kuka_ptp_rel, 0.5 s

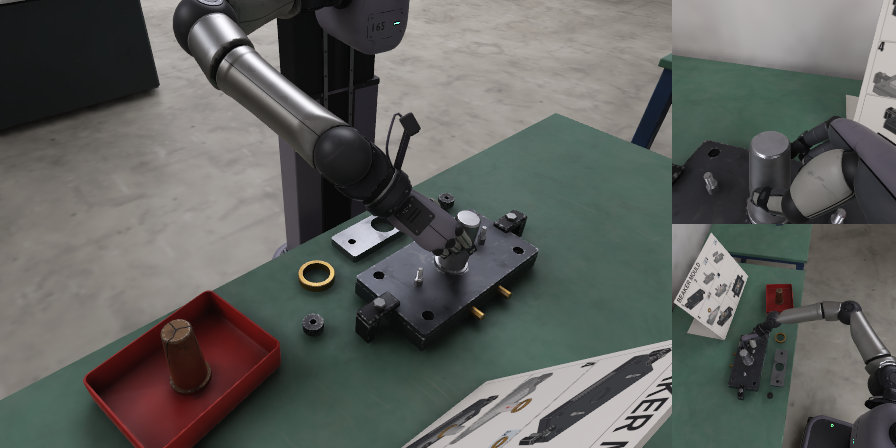R joints 91 62 71 80 -43 -31 5, 591 -205 87, -5 70 -72, 100 1 -7, 20, tips 14 17 104, 12 60 105, 6 38 52, -8 36 47. Torso joints 751. Base. Camera 923 -602 515, -66 40 -64, 52 86 1

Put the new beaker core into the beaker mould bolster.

PTP_REL {A1 -1.63, A2 1.85, A3 0.44, A4 2.62, A5 0.57, A6 3.41, A7 -2.49}
GRIP(4.3)
